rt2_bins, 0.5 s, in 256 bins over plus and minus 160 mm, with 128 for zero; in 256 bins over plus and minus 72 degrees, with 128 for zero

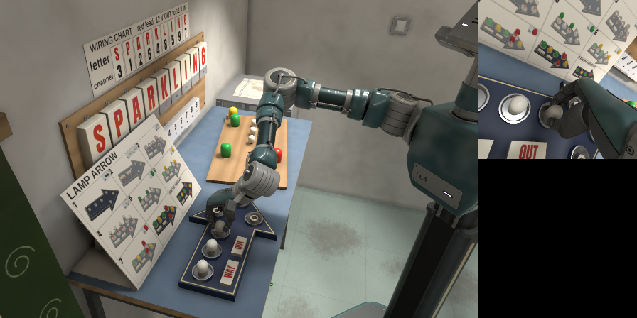R 562 -248 58, 2 1 -100, 53 -85 0, 18, tips 15 30 124, 24 63 126, 6 63 125, -10 43 56, -22 41 51. Base. Camera 840 418 758, -37 -75 -55, -90 42 3

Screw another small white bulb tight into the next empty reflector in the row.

0 128 128 128 129 128 71 209 125 104 138 131 144 134 129 142 134 128 128 128 128 128 128 128 128 128
